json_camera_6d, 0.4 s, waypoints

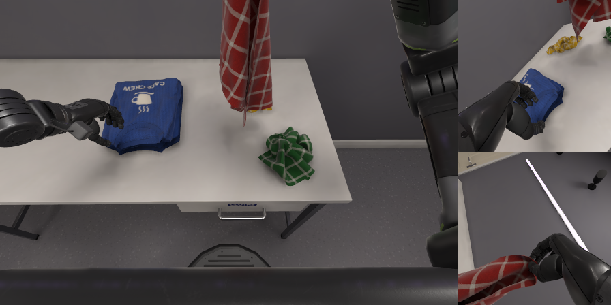R 35 -334 293, 0 -27 96, -64 -74 -21, 0, tips 15 43 122, 21 58 125, 4 58 125, -13 53 121, -28 55 109. L -304 -51 550, 2 46 89, -25 86 -44, 41, tips 15 -19 124, 21 -75 125, 4 -75 125, -13 -76 122, -28 -77 109. Base. Head 0 57. Camera 1469, 0 -54 -84
{"right": {"position": [0.035, -0.334, 0.293], "rotation": [-0.764, 0.621, 0.171, -0.645, -0.736, -0.205], "gripper": 0.000, "thumb": [0.015, 0.043, 0.122], "index": [0.021, 0.058, 0.125], "middle": [0.004, 0.058, 0.125], "ring": [-0.013, 0.053, 0.121], "little": [-0.028, 0.055, 0.109]}, "left": {"position": [-0.304, -0.051, 0.550], "rotation": [0.967, 0.214, -0.136, -0.253, 0.861, -0.441], "gripper": 0.041, "thumb": [0.015, -0.019, 0.124], "index": [0.021, -0.075, 0.125], "middle": [0.004, -0.075, 0.125], "ring": [-0.013, -0.076, 0.122], "little": [-0.028, -0.077, 0.109]}, "base": [0.000, 0.000, 0.000], "head": [-0.001, 1.000]}

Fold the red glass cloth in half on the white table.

{"right": {"position": [0.037, -0.334, 0.294], "rotation": [-0.765, 0.620, 0.172, -0.644, -0.737, -0.207], "gripper": 0.000, "thumb": [0.016, 0.048, 0.120], "index": [0.020, 0.052, 0.123], "middle": [0.004, 0.055, 0.123], "ring": [-0.013, 0.054, 0.121], "little": [-0.028, 0.055, 0.109]}, "left": {"position": [-0.303, -0.051, 0.550], "rotation": [0.967, 0.216, -0.136, -0.254, 0.861, -0.441], "gripper": 0.041, "thumb": [0.015, -0.018, 0.124], "index": [0.021, -0.075, 0.125], "middle": [0.004, -0.074, 0.125], "ring": [-0.013, -0.075, 0.122], "little": [-0.028, -0.078, 0.109]}, "base": [0.000, 0.000, 0.000], "head": [-0.001, 0.999]}
